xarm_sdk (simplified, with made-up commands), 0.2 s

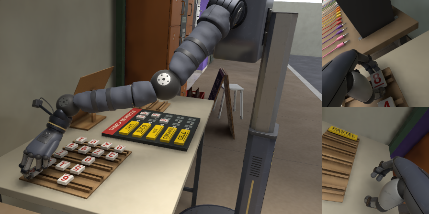R 460 -298 979, 11 21 -97, 99 -9 10, 43, tips 15 18 125, 24 75 126, 6 76 125, -10 40 66, -22 39 59. L 478 689 879, 22 3 -98, 14 -99 0, 34, tips 15 -22 125, 24 -71 125, 6 -71 125, -10 -40 64, -21 -40 57. Base. Camera -164 1169 1344, 41 -86 -32, -89 -44 6
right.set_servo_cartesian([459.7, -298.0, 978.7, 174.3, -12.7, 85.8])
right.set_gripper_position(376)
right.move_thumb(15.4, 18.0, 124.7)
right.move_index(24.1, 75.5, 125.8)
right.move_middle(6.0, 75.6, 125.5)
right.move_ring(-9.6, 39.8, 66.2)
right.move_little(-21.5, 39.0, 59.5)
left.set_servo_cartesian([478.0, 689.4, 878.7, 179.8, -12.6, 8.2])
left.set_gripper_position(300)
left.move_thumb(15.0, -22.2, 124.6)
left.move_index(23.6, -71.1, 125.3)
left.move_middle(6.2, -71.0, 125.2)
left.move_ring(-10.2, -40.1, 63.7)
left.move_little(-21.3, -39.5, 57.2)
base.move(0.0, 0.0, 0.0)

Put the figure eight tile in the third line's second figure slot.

right.set_servo_cartesian([459.6, -298.0, 978.7, 174.3, -12.7, 85.8])
right.set_gripper_position(378)
right.move_thumb(15.3, 18.0, 124.6)
right.move_index(24.0, 74.7, 125.8)
right.move_middle(6.0, 75.8, 125.4)
right.move_ring(-9.6, 39.9, 66.3)
right.move_little(-21.4, 39.0, 59.5)
left.set_servo_cartesian([478.1, 689.5, 886.6, 179.8, -12.6, 8.2])
left.set_gripper_position(167)
left.move_thumb(15.9, -34.1, 122.3)
left.move_index(22.9, -65.6, 124.4)
left.move_middle(6.2, -65.1, 123.3)
left.move_ring(-10.2, -40.1, 60.8)
left.move_little(-21.1, -39.5, 56.2)
base.move(0.2, 0.0, 0.0)
